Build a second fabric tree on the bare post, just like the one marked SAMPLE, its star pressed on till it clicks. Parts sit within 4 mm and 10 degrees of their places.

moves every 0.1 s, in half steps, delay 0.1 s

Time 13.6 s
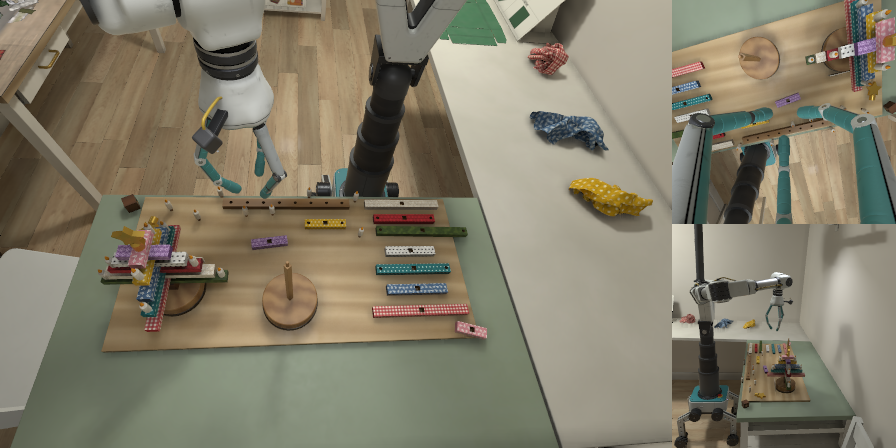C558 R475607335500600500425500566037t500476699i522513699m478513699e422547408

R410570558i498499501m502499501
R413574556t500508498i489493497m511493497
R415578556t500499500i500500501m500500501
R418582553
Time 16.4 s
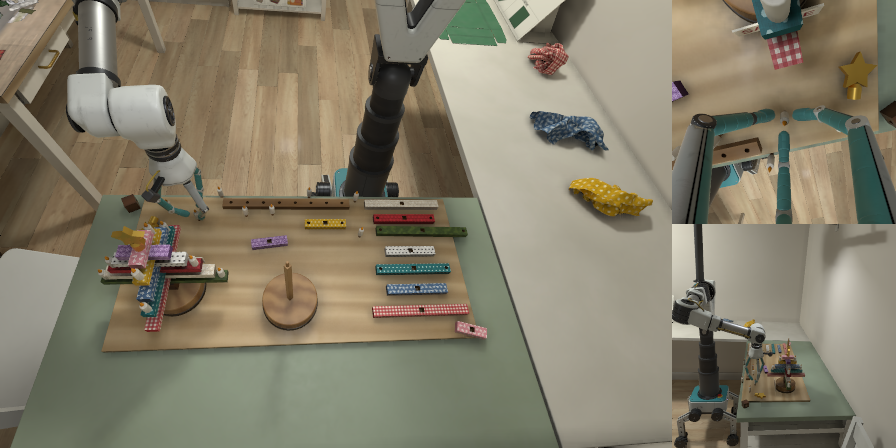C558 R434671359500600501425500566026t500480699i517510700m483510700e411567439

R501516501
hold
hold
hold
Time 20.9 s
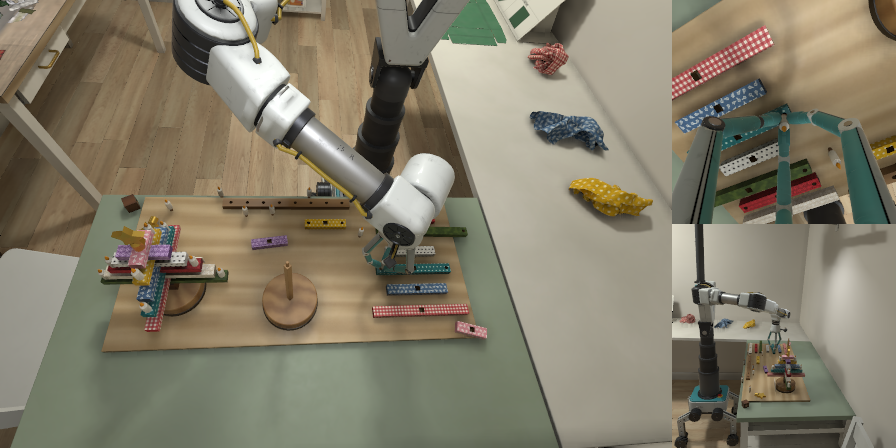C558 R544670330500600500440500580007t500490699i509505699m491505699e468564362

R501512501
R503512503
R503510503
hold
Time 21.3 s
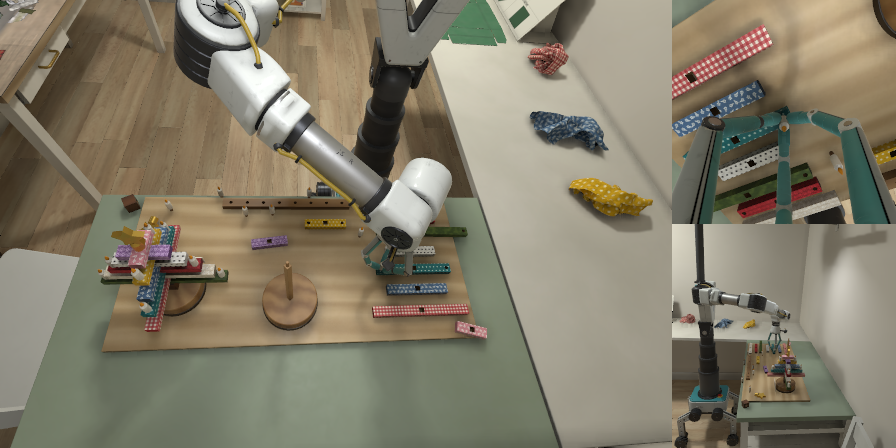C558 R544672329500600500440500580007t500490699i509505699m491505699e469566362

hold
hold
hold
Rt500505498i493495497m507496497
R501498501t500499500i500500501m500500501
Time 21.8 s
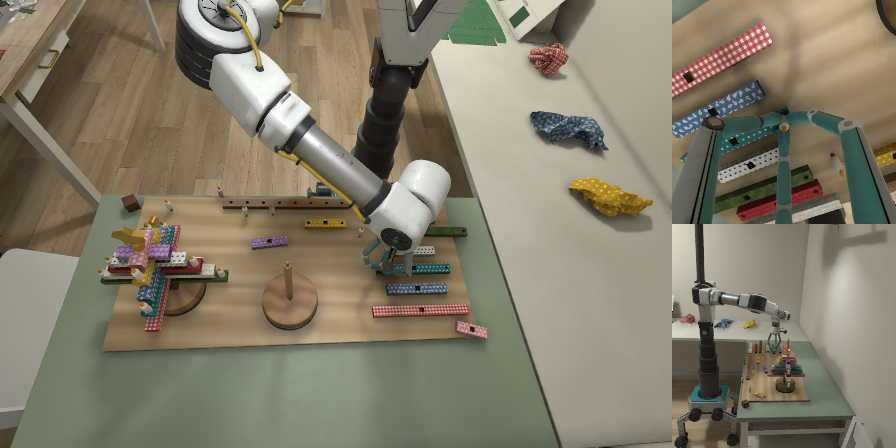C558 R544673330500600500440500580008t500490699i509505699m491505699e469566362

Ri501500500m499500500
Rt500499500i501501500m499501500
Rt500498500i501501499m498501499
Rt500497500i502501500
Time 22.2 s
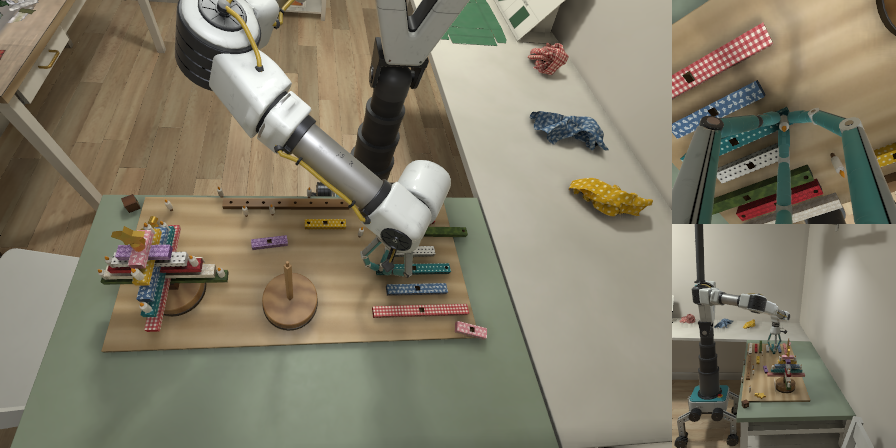C558 R544673329500600500440500580012t500487699i511506700m489506699e469566362

Rt500494500i506503500m494503500
hold
hold
Rt500499500i501501500m499501500
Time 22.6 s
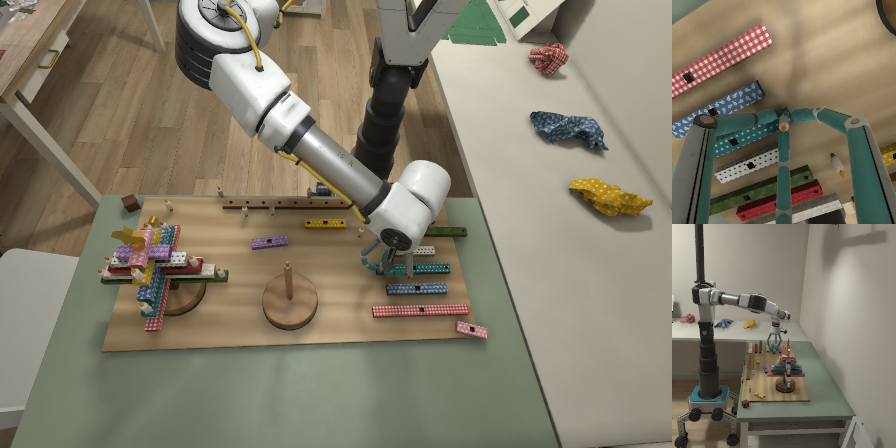C558 R544673329500600500440500580025t500481699i516509700m484509699e469566362

hold
R503494503
R503484503
R501466501
R498446507
R495428515
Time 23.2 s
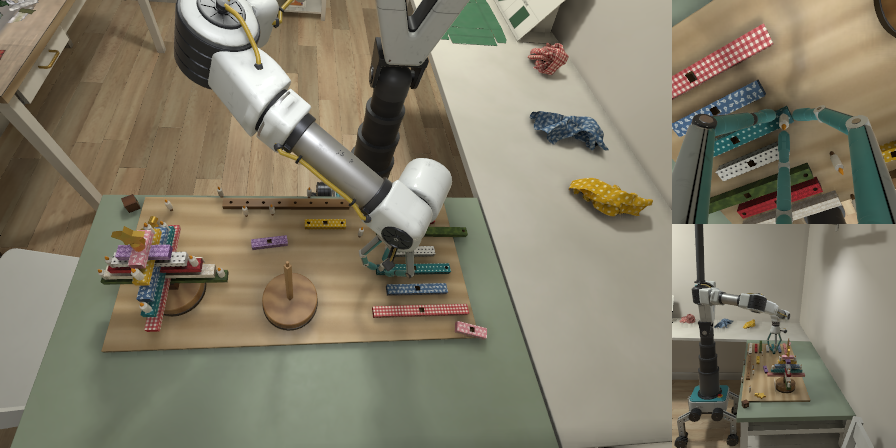C558 R544670329501600500440500580025t500481699i516510700m484510699e468564363

R484428539
R470442568
R458468593e436472537
R452494604
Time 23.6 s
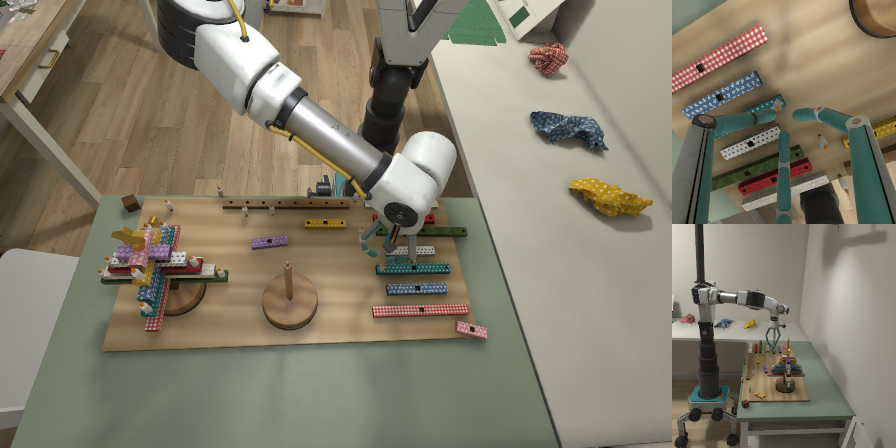C558 R541660336501600500440501580025t500481699i516510700m484510699e460558367

R458512593501500501500
R467524574
R481524547
hold
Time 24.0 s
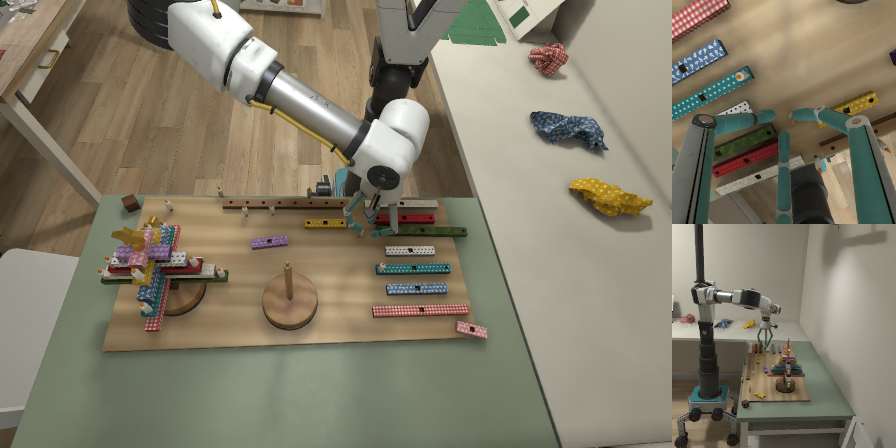C558 R534662350500600500440501580025t500481699i516510700m484510699e453558371

hold
hold
hold
hold
hold
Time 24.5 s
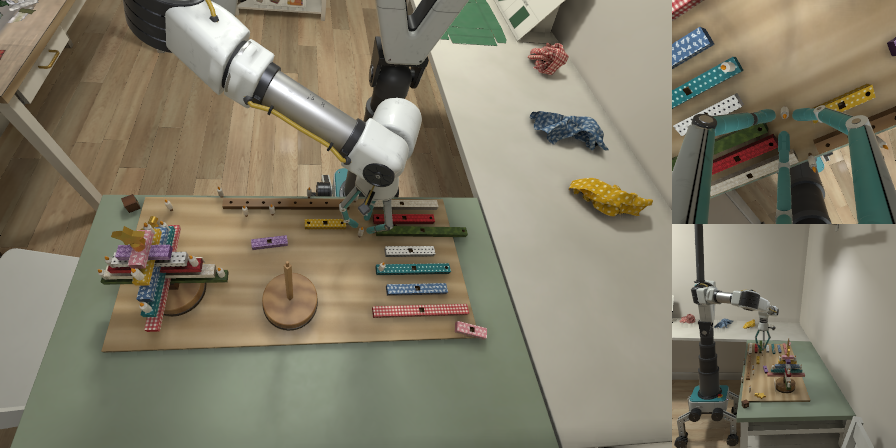C558 R533663352500600500440500580025t500481699i516510700m484510699e453558371

R500512503
R500528503
R500540503
R501544501
R503538503
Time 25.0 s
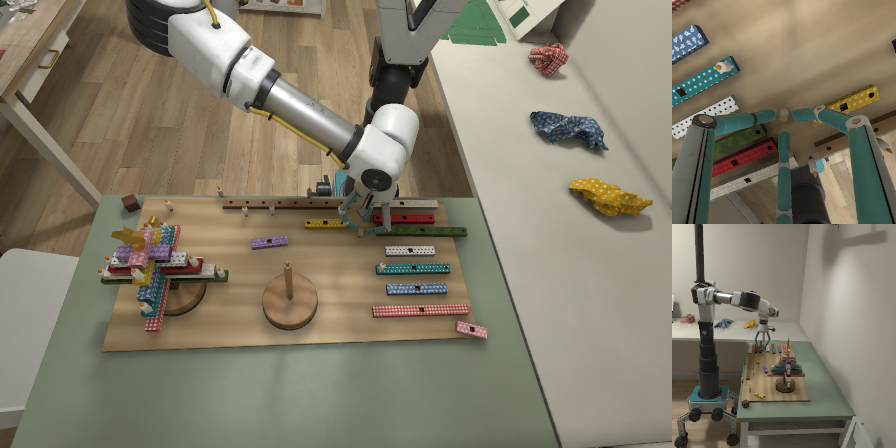C558 R533668352500600500440500580025t500481699i516510700m484510699e454561371

R503530503
hold
hold
hold
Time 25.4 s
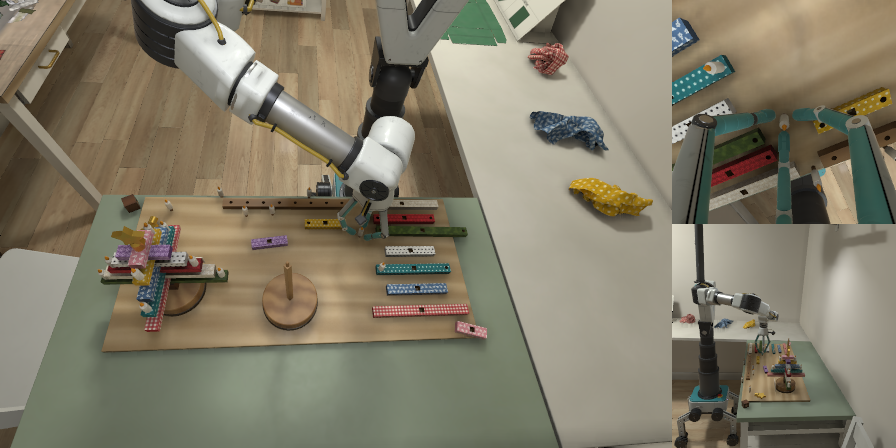C558 R533673352500600500440500580025t500481699i516510700m484510699e454564370

hold
Rt500502500i497498500m502499500
Rt500507500i495497500m504498500
Rt500504500m504498500
Rt500504500i495497500m504497500
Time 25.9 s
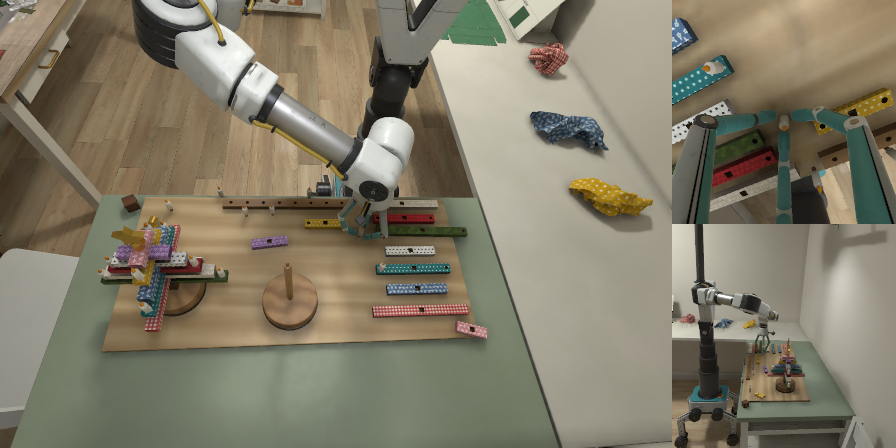C558 R533673352500600500440500580017t500486699i513507700m486508699e454564370

Rt500504500m504497500
Rt500501500i497498499m502499499
Rt500505498i493496497m507496497
Rt500509497i488493495m512493495
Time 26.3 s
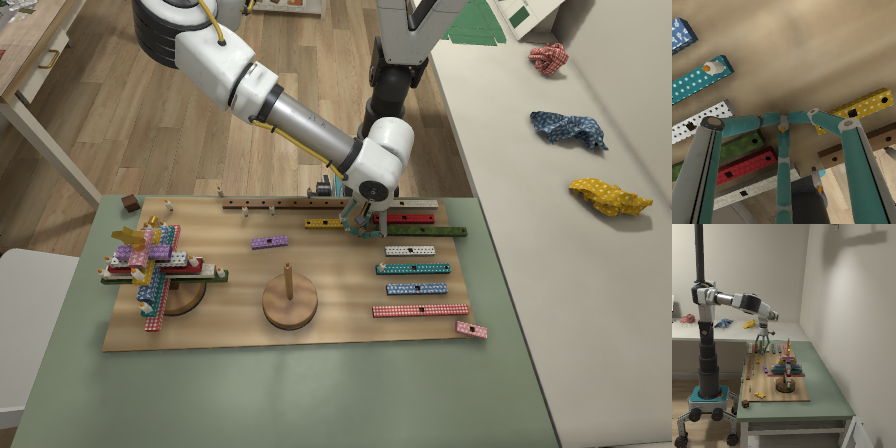C558 R533673352500600500440500580010t500488699i509505699m489506699e454564370

R503496503t500510496i487493494m513493495
R508482503t500509497i488493495
R518466508
R545458513e526476484
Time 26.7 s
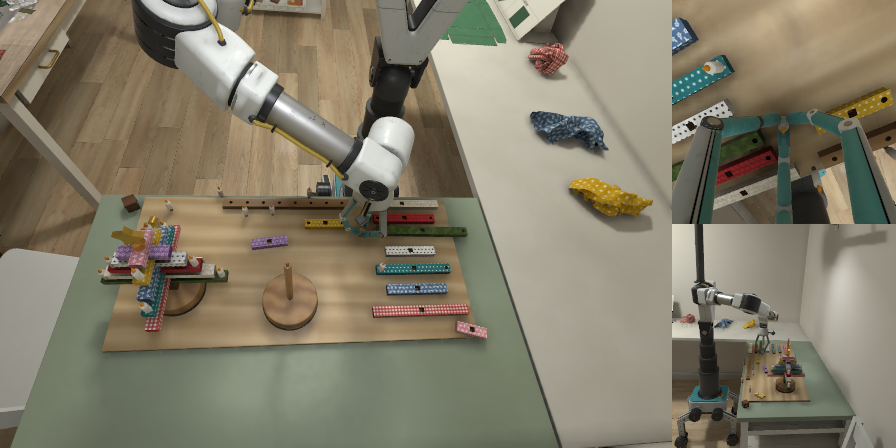C558 R533673352500600500440500580007t500490698i508505699m490506699e454564370

R567464520
R571484522
R561502520
R536510513
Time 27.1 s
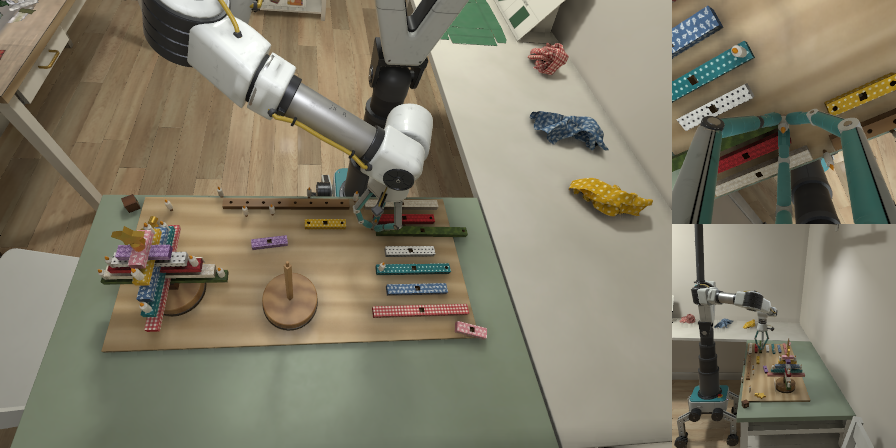C558 R543667355500600500440500580007t500490698i508505699m491506699e463561365

hold
hold
hold
R503498503
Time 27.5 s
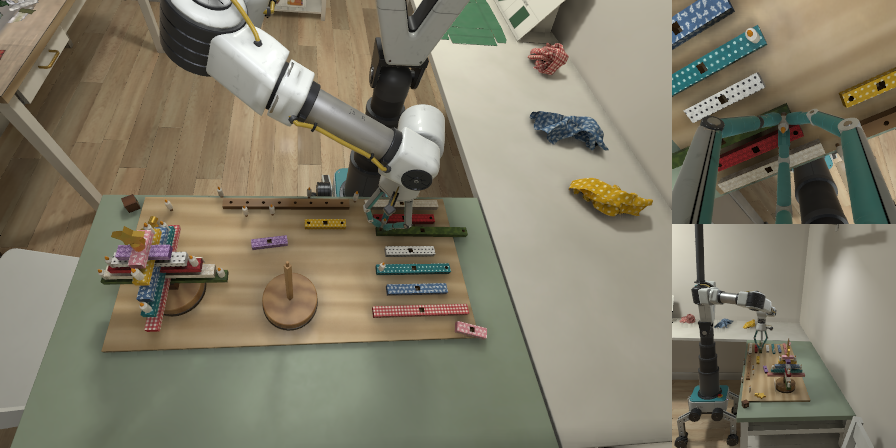C558 R546669356500600500440500580007t500490698i508505699m491506699e465562364

hold
R503500503
R501502501
R501506501
R501510501
R501512501i488494495m512492495
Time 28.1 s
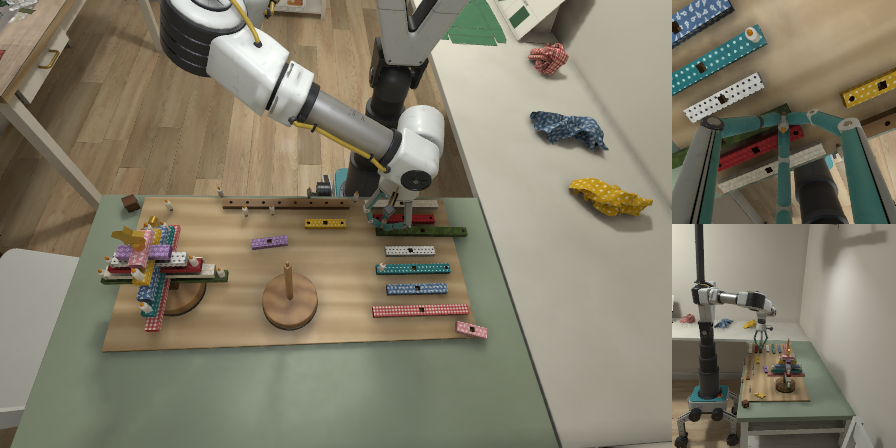C558 R546669356500600500440500580007t500490698i508505699m491506699e465562364

R501512501
R501512501
R501514501
R501512501
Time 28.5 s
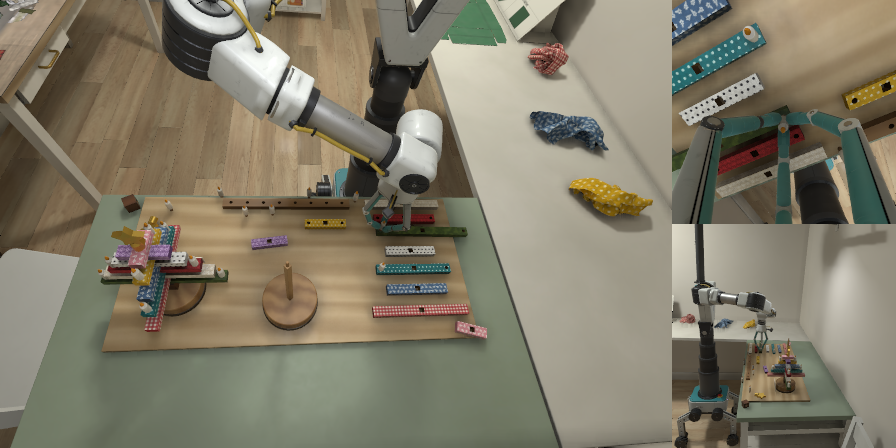C558 R546672356500600500440500580007t500490698i508505699m490505699e465564364

hold
hold
R503498503
hold
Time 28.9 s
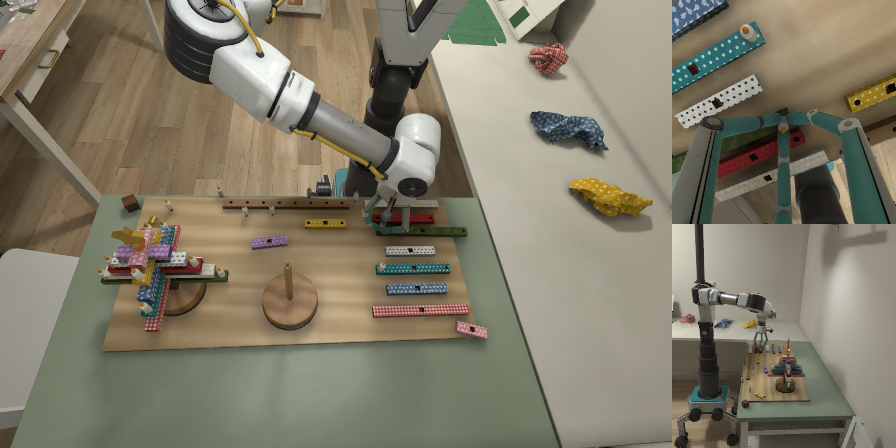C558 R546673356500600500440500580007t500490698i508505699m490505699e465564364

hold
Rt500504499i494497498m506496498
Rt500499500i499500500m500500501
Ri501500500m499500500
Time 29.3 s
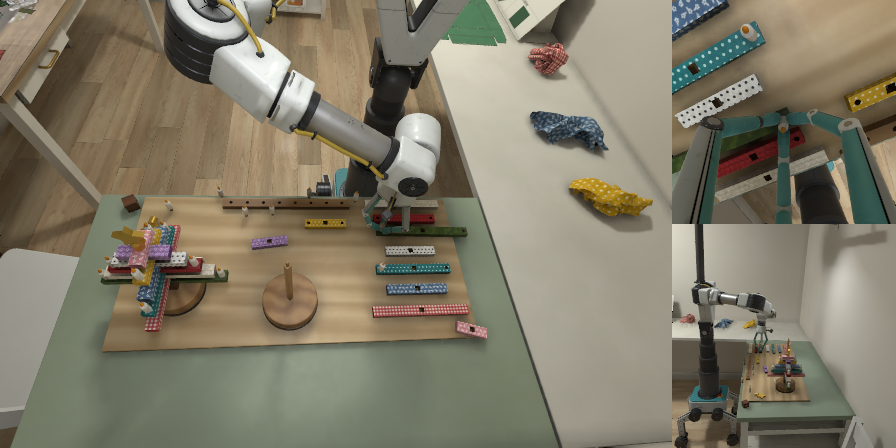C558 R546673356500600500440500580009t500489699i508505699m490506699e465564364

Rt500499500i501501500m499501500
Rt500498500i502501500m498501499
Rt500497500i502501500
Rt500495500i506503500m496502500
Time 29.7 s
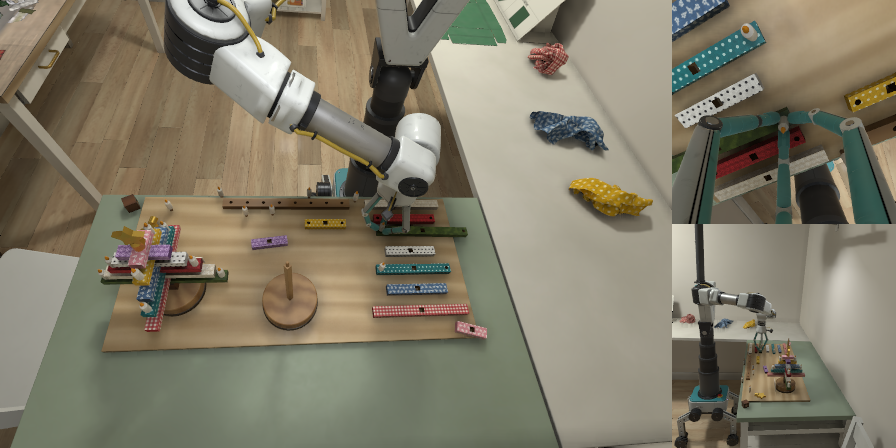C558 R546673356500600500440500580014t500486699i511507699m488507699e465564364

Rt500495501m496502501
Rm497502501
Ri502501500
Rt500499500
R501496501
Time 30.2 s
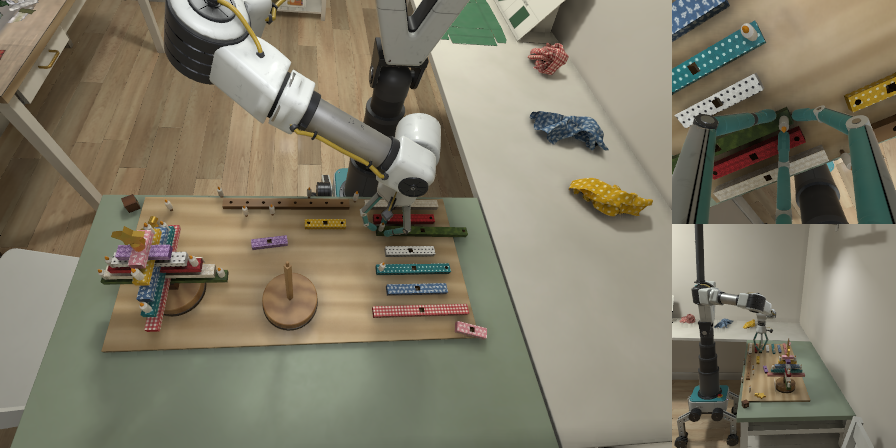C558 R546673356500600500440500580025t500481700i517510699m484509700e465564364

R501484501
R501466501
R487446504500502500500
R463430507500506500500
R427426510500512500500e419456550
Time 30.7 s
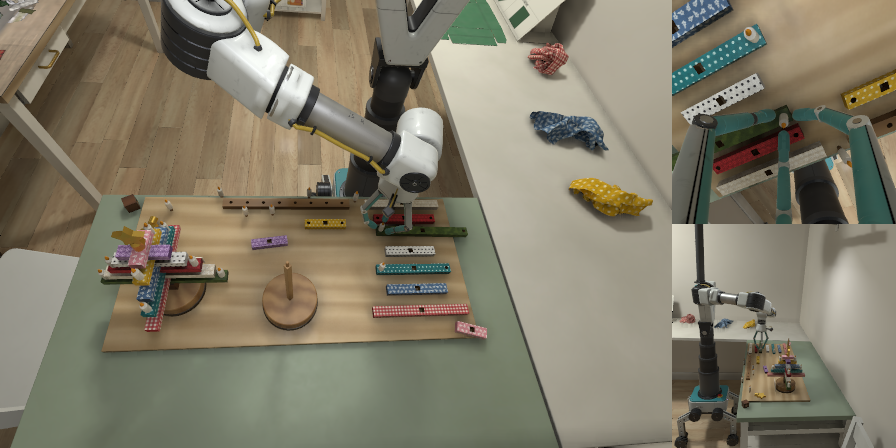C558 R545668356500600500440500580025t500481699i517510699m484509700e462561366

R392434512500516500500
R366452514500520500500
R352468516501522501500
R346482519501522501500
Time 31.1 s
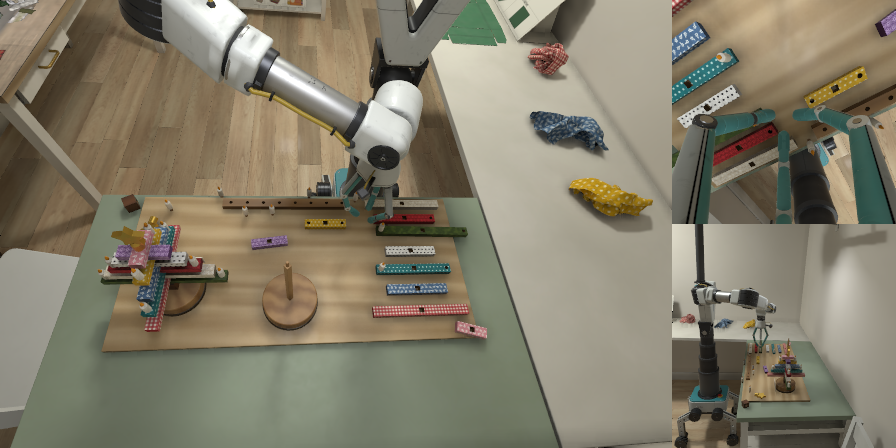C558 R527658357501600500448501585025t500481699i517510699m484509700e443556379

R345492520501522501500e379514635
R343500519501522501500e392518642
R346504519500522503500e404524644
R346512519500522503500e420532649
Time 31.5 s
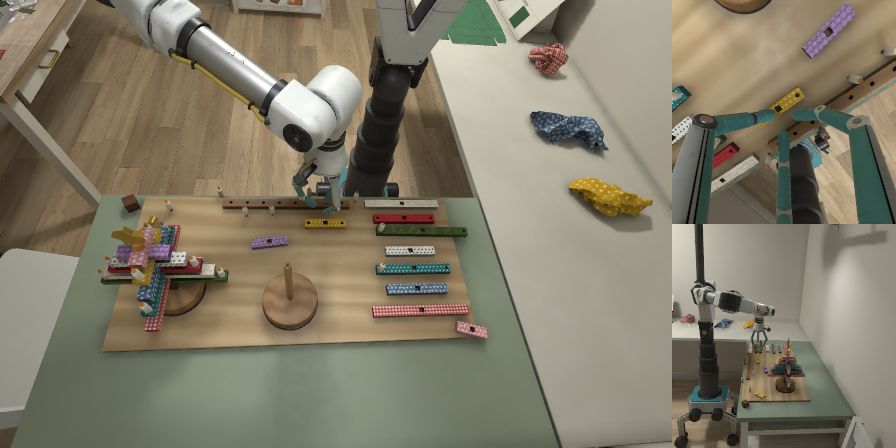C558 R505656359501600500457500590025t500481699i517510699m484509700e428558396

R346516519500522503500e430536646
R353518518500522500500e444534638
R366520517501520501500
R389522512500516503500
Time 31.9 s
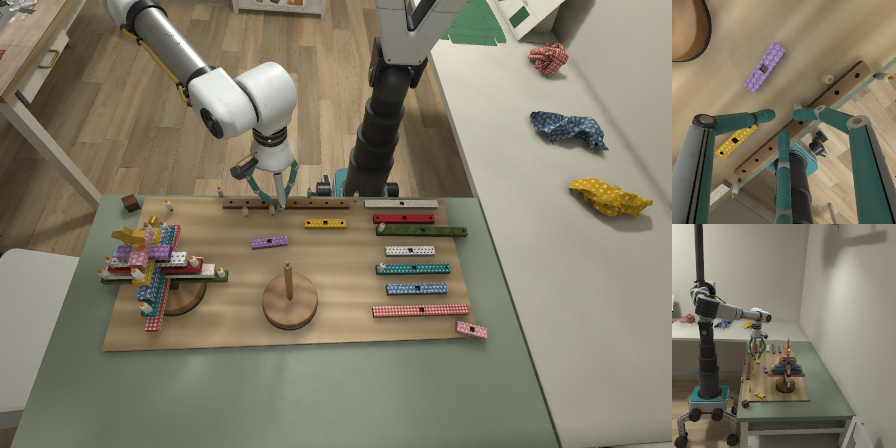C558 R477660362501600500470500595025t500481699i517510699m484509700e414564424

R416522509500512503500
R446518506
R473508506499504501500
R490502504
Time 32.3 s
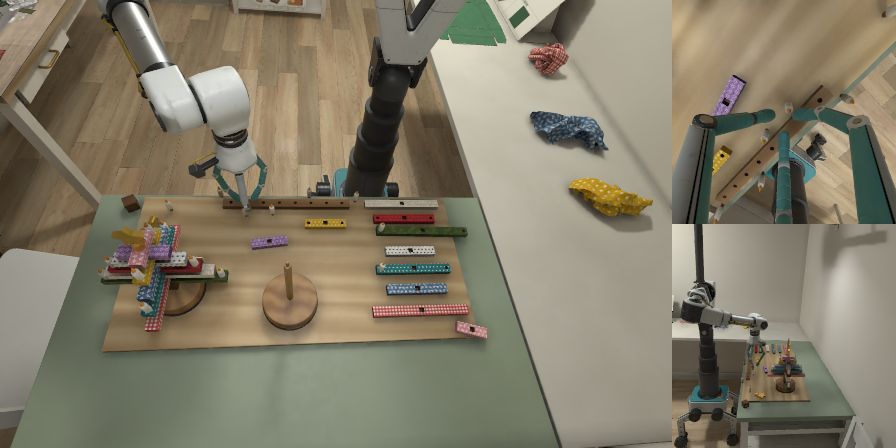C558 R463663364500600500477500597025t500481699i517510699m484509700e412567433

hold
hold
hold
R501512501
R503526500
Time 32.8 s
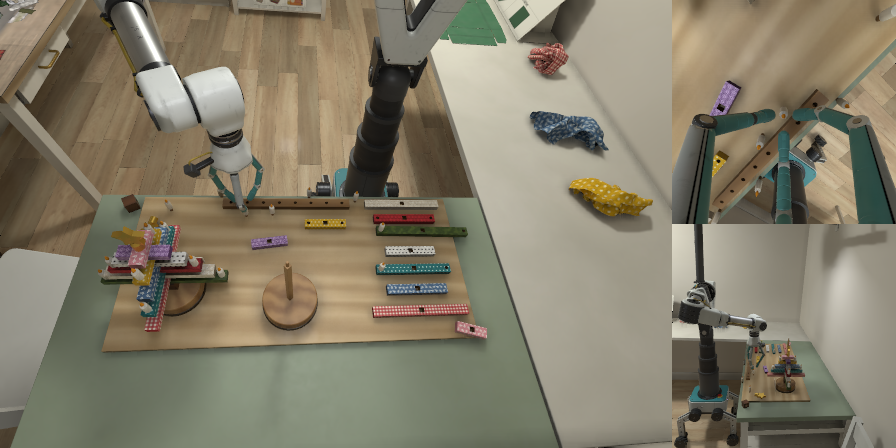C558 R462664364500600500477500597025t500481699i517510699m484509700e412567433

R503540500
R504542502
R503536503500500500500
R503528503
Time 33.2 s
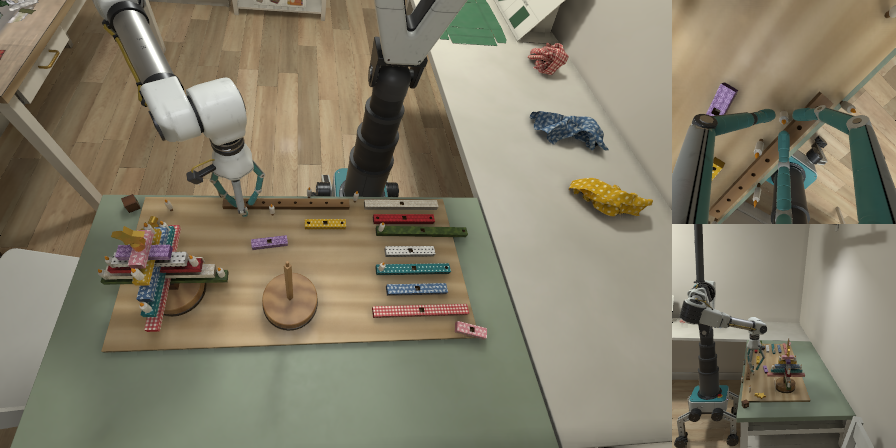C558 R462670363500600500477500597025t500481699i517510699m484509700e412567430

R501516501
hold
hold
hold
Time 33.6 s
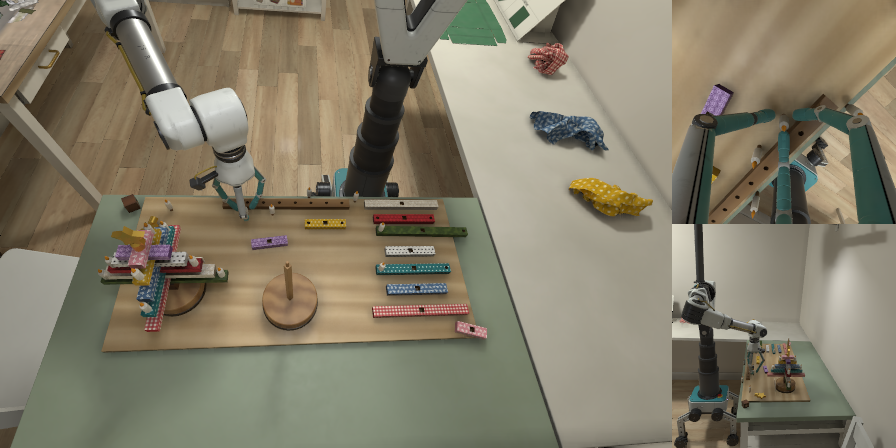C558 R462673364500600500477500597025t500481699i517510699m484509700e413567430

Rt500503500i498499500m503499500
Rt500505500i493496500m505498500
Rt500505500i496498500m505497500
Rt500505500i496498500m504497500
Rt500501500i499499500
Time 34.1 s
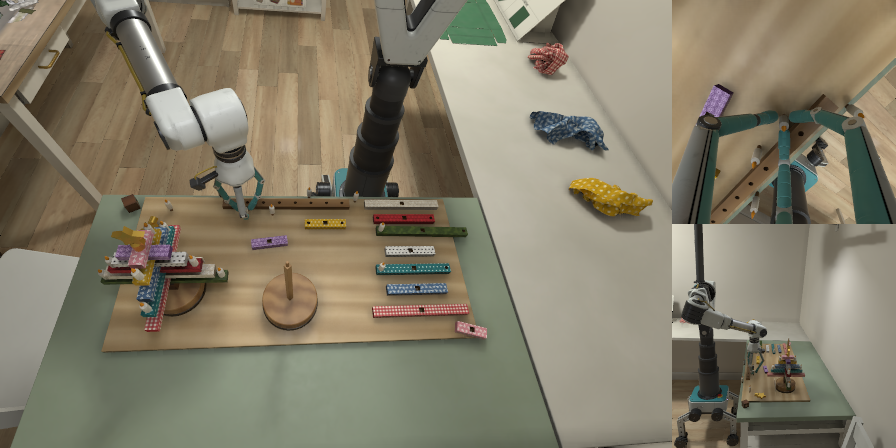C558 R462673364500600500477500597014t500486699i512507699m489507700e413567430

Rt500505498i493496498m507496497
Rt500509497i488493496m512493495
Rt500511496i486492494m513493494
R503496500
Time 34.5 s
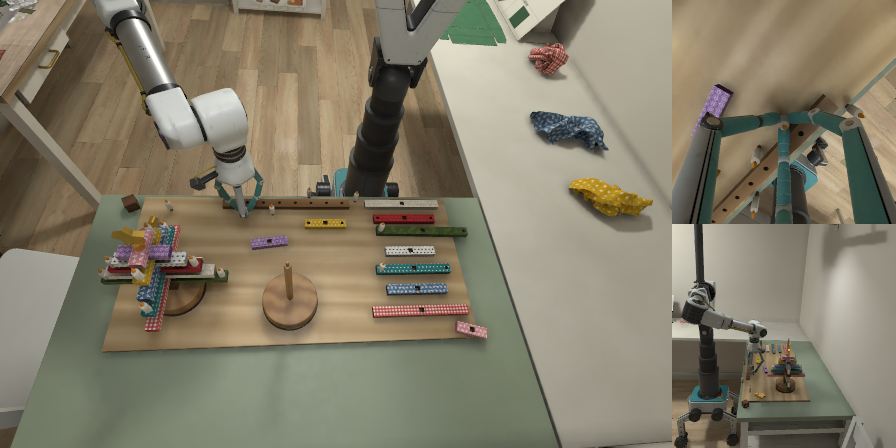C558 R462673364500600500477500597008t500489699i509505699m492505699e413567430

R510484491500498500500t500509497
R522470477500494500500
R550462454500484500500
R581464437500472500500
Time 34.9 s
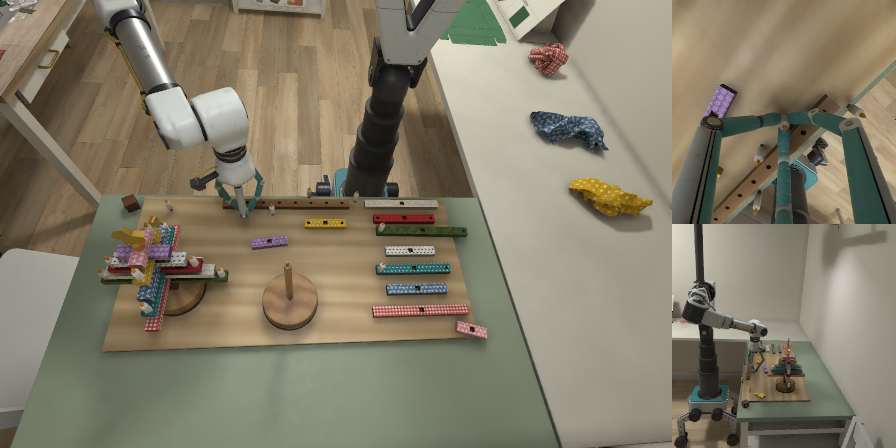C558 R464671361500600500476500597007t500490698i509505699m492505698e414566426

R620472439500462500500
R645482457500454500500
R653492493500454500500e555480385
R641500523500460500500
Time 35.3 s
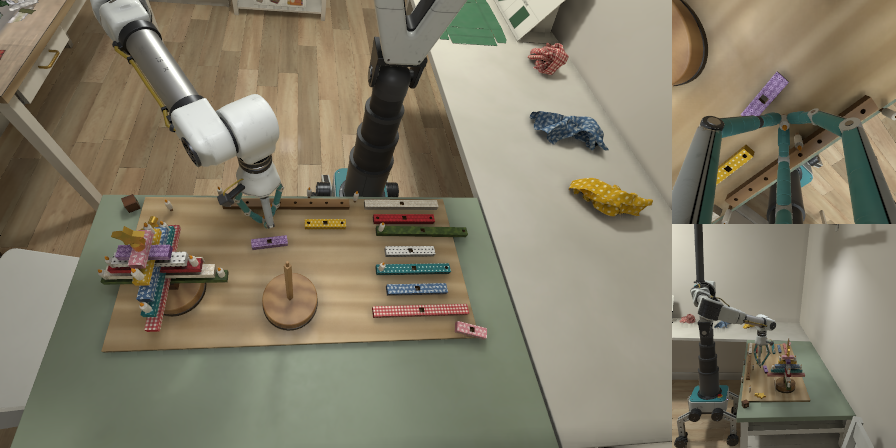C558 R482667352500600500456500590007t500490698i509505699m492504698e422563405

R609506542500470500500
R576510542499478499500
R542508532
hold
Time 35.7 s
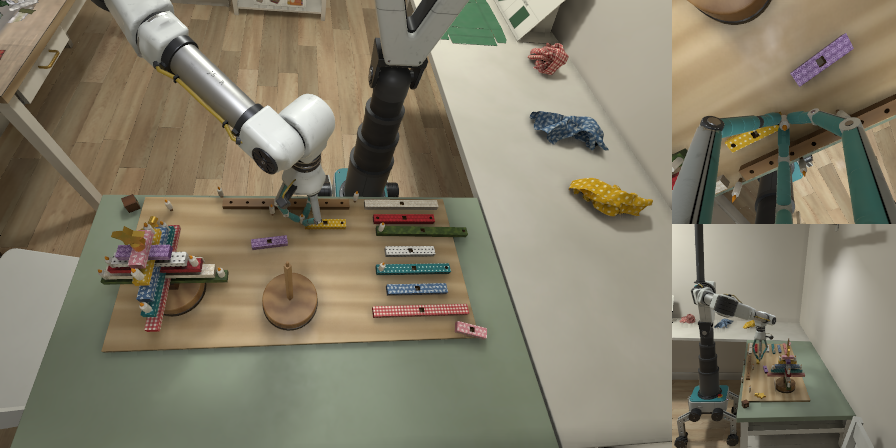C558 R499668357499600500441500581007t500490698i509505699m492504698e428562396

hold
hold
hold
hold
R501500501
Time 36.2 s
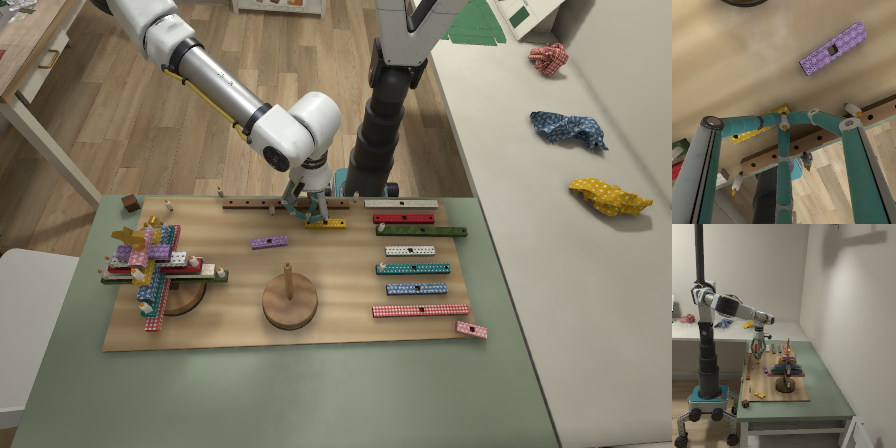C558 R501668359500600500440500580007t500490698i509505699m492504698e428562396

R501502501
R503506503
R503508503
R503510503
R501512501
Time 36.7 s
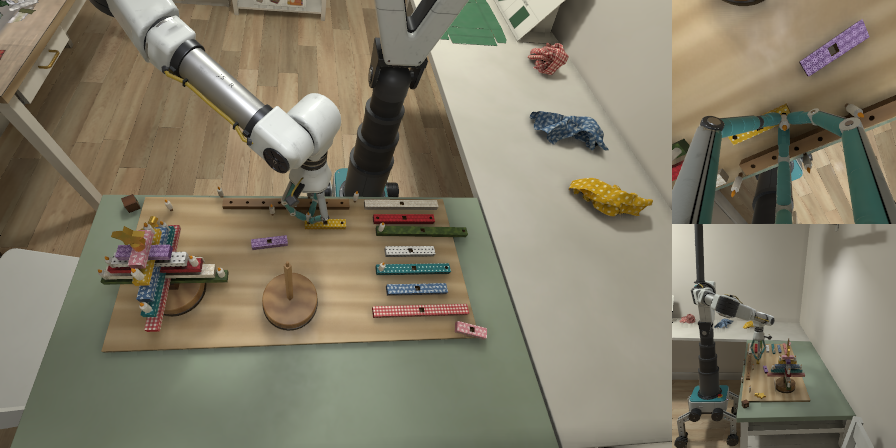C558 R501670359500600500440500580007t500490698i509505699m492504698e428563395

R501512501
R501512501
R501512501
hold
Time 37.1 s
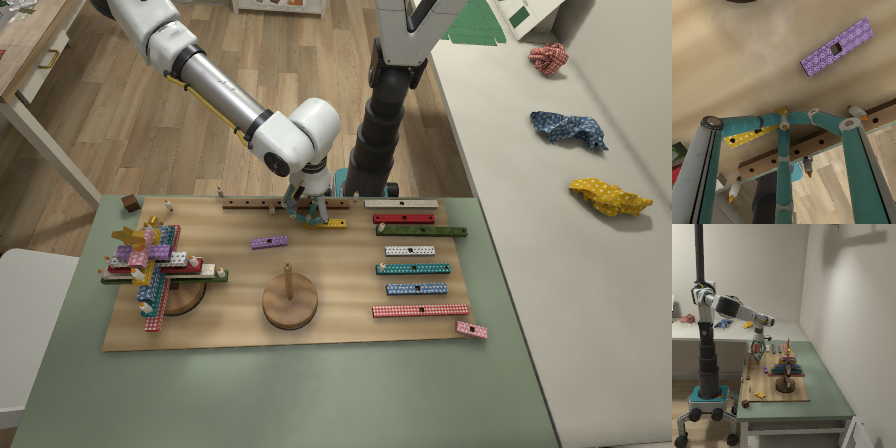C558 R501672359500600500440500580007t500490698i509505699m492504698e428564395

hold
hold
Ri486492494m512494495
R503498503
hold
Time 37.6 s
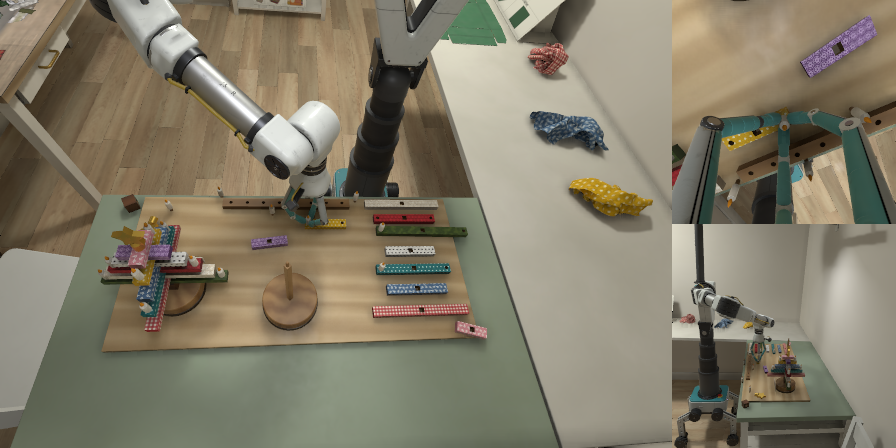C558 R501673359500600500440500580007t500490698i509505699m492505698e428564395

Rt500504499i493496498m506497498
Rt500500501i500500501m500499500
Rt500499500i501500500m499500500
Rt500499499i501501499m499501499
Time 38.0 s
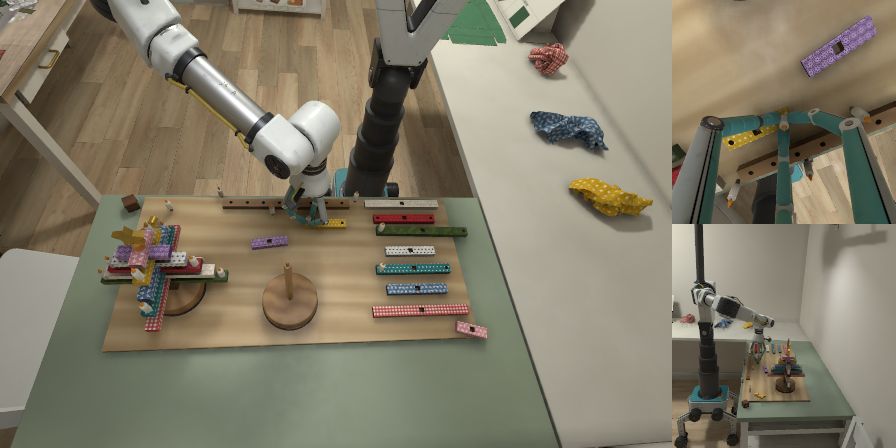C558 R501673359500600500440500580010t500488699i510506700m490505699e428564395

Rt500498499i502501499m499501499
Rt500497500i502501500m498502500
Rt500495501i505503501m495503501
Rt500495501m495503501
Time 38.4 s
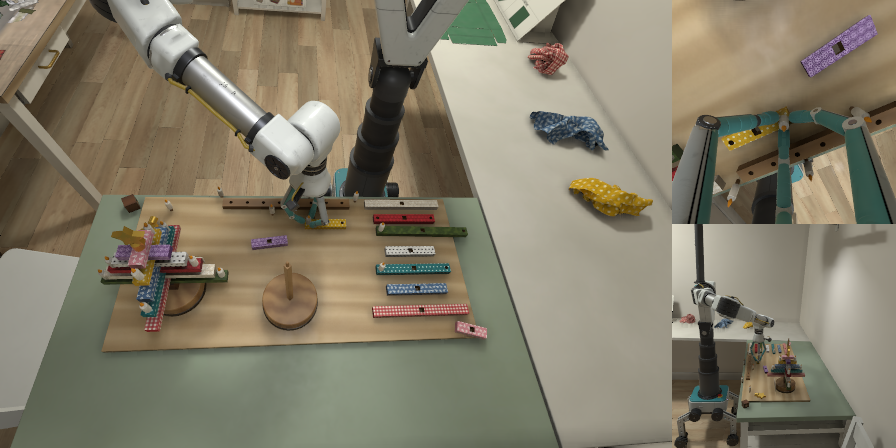C558 R501673359500600500440500580017t500484699i513508699m488507699e428564395

Rm496502501
hold
Ri501500500m499501500
R501496501m499501500
R501484501
R501466501
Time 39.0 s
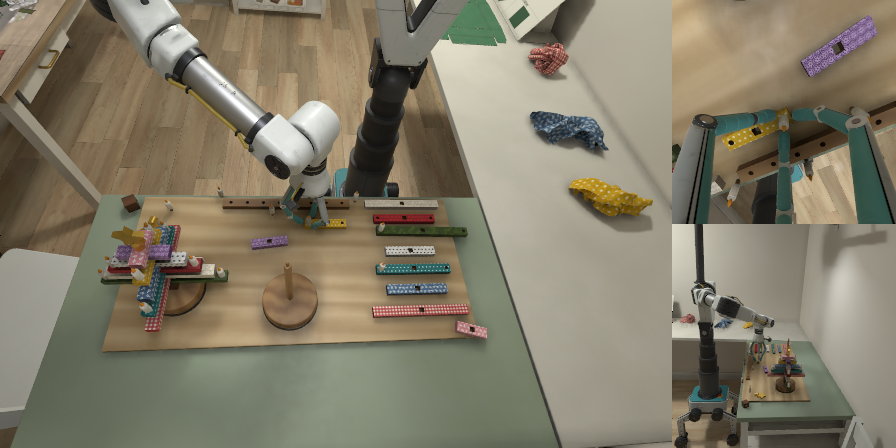C558 R501673359500600500440500580025t500481699i517509700m484510699e428564395

R496448504500506500500
R483438508500516500500t500499500
R460442515500534500500
R432456524501554501500e450496584
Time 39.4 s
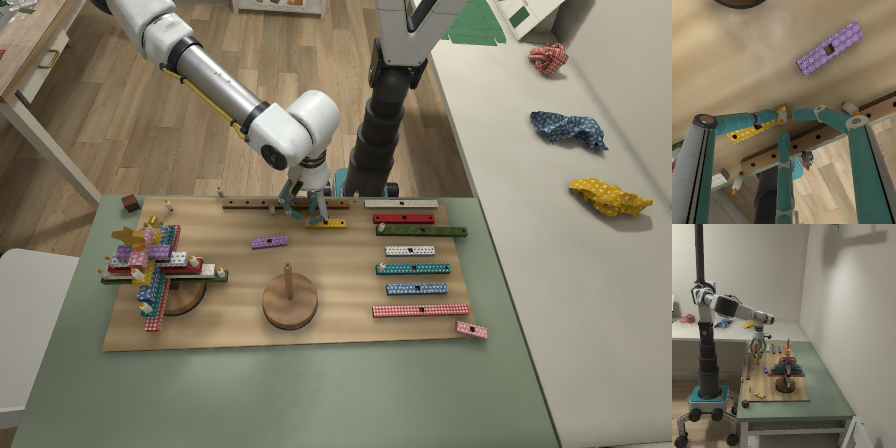C558 R499665359500600500444500583026t500481699i517509700m483510699e425562400

R414474530501570501500e446504601
R407490531501574501500
R417502527500568500500
R434512523500554500500
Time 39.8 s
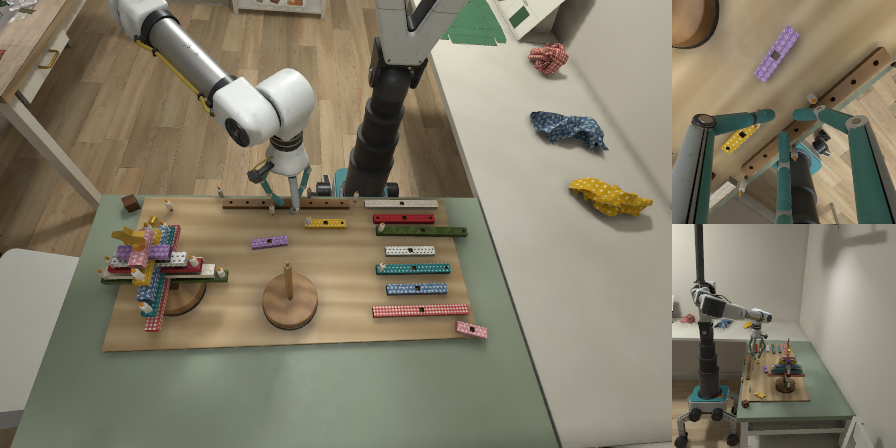C558 R485661363500600500478500597026t500480699i517509700m483510699e417563416

R457514515500536500500
R478510509
R493504504500508503500
hold
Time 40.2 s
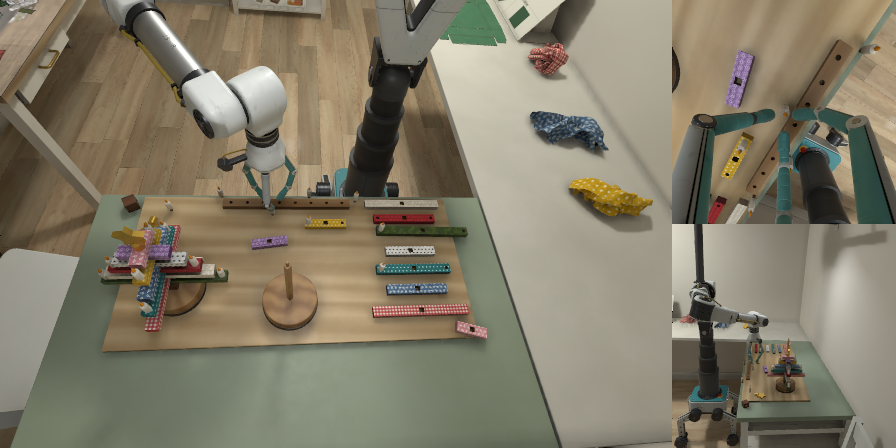C558 R478664365501600500498500600026t500480699i517509700m483510699e415565422

hold
hold
R503510503
R503526503
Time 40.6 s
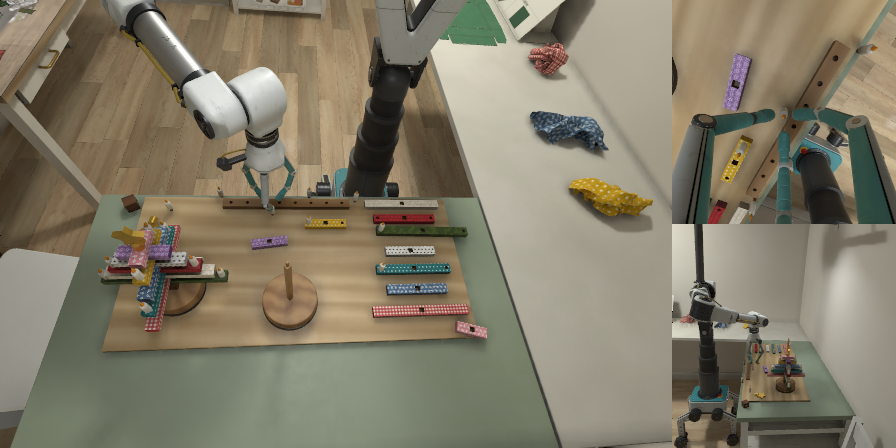C558 R478664365500600500498500600026t500480699i517509700m483510699e415565421

R503538503
R501542501
R501536501
R503528503
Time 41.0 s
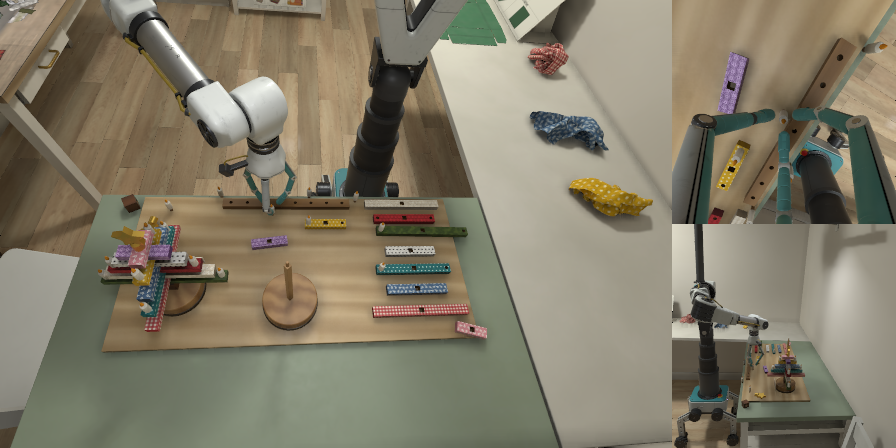C558 R478670365500600500498500600026t500480699i517509700m483510699e416566419

R503516503
hold
R501502501
hold
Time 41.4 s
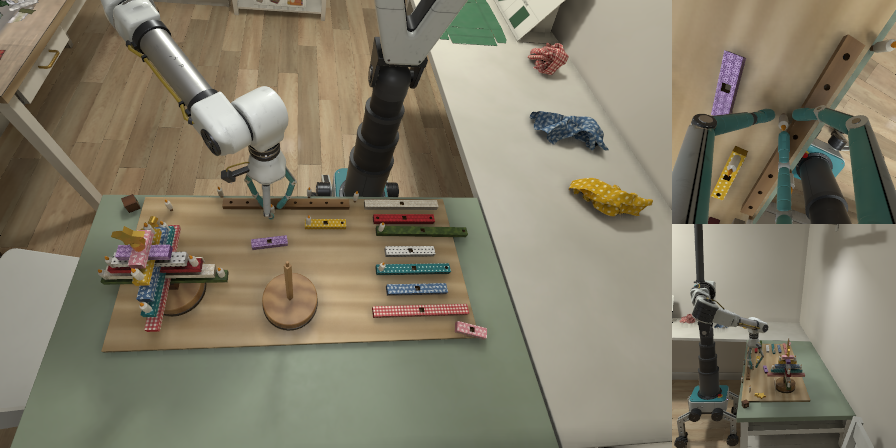C558 R478673366500600500498500600026t500480699i517509700m483510699e416566419

hold
hold
Rt500505500i495498500m504498500
Rt500510500
Rt500505500i495497500m504498500
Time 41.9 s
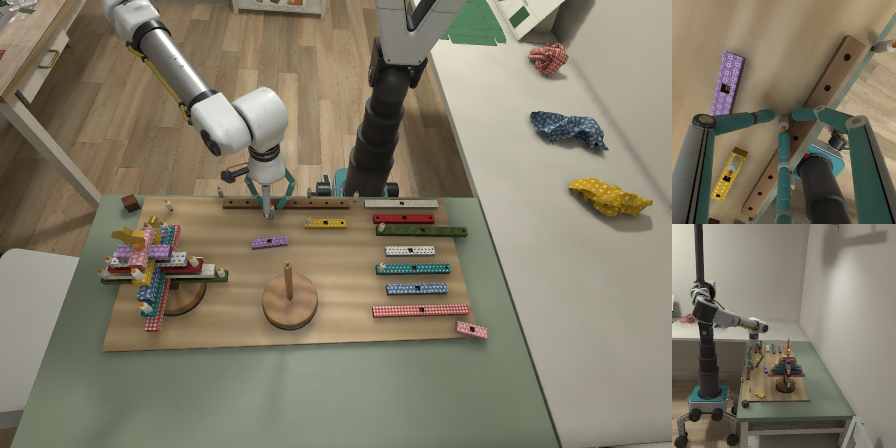C558 R478673365500600500498500600020t500484699i514508700m485509699e416566419

Rt500504500i496497500m504497500
Rm504497500
Rt500503499i496498499m503498499
Rt500507497i491495496m508496496
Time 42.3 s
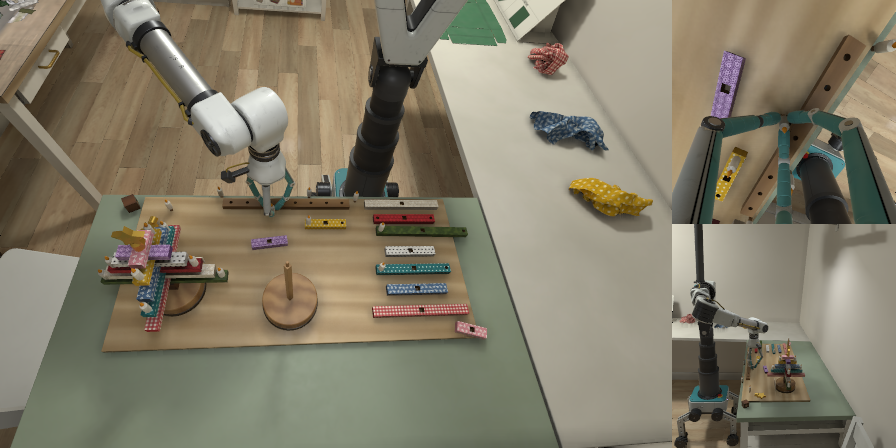C558 R478673365500600500498500600010t500489700i510506700m489506700e416566419

Rt500511496i487492494m512493494
R503486503m512493495
R503466503
R518442499500504500500t500509497
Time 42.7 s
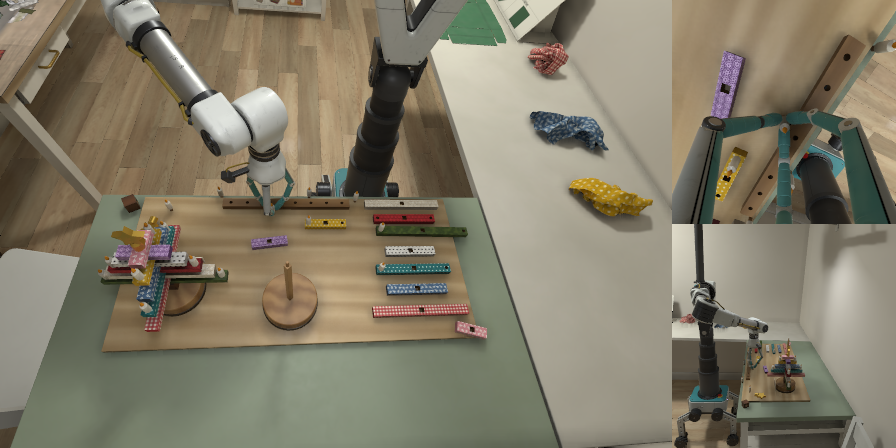C558 R478672366500600500498500600007t500491699i509505699m490506699e416566419

R543426496500512500500i487493495e505480485
R583424489500522500500e521470443
R618436484500532500500e543466401
R647454482500538500500e565468370
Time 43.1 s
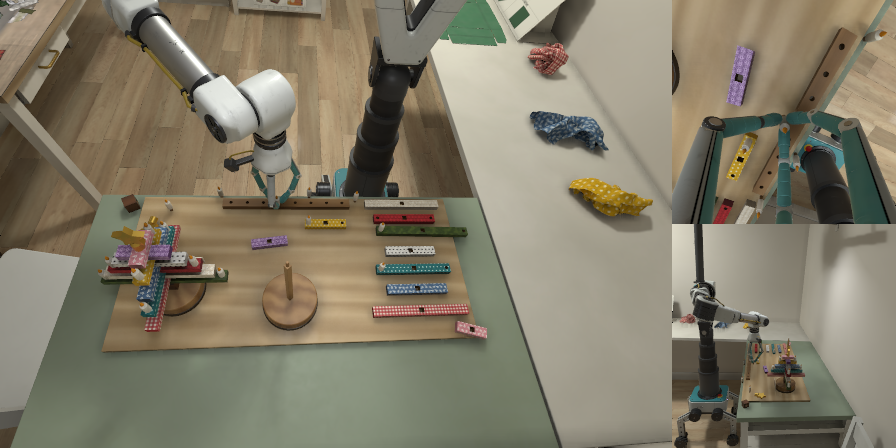C558 R485662364500600500506500600007t500491699i508505699m490506699e419562412

R661476480500542500500e584474355
R658504483501542499500e598484359
R642534484501538499500
R609552489501530499500
